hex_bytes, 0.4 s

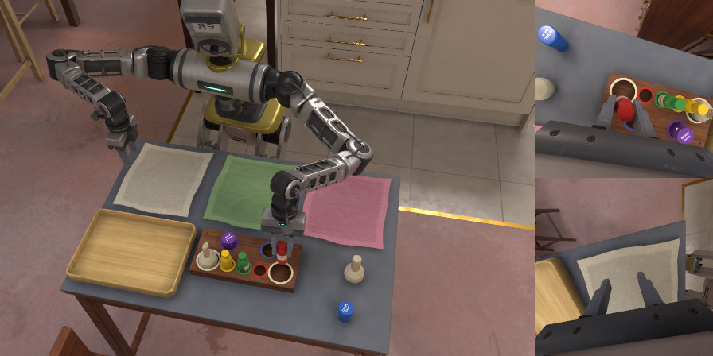R -469 1184 1077, 0 100 0, 22 0 98, 46. L 5 1185 715, -6 94 -33, -98 0 18, 29. Base. Camera 1300, -2 77 63, 100 3 0

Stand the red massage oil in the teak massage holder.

800800800800800800953890A6594C7DA80785DC38800800800
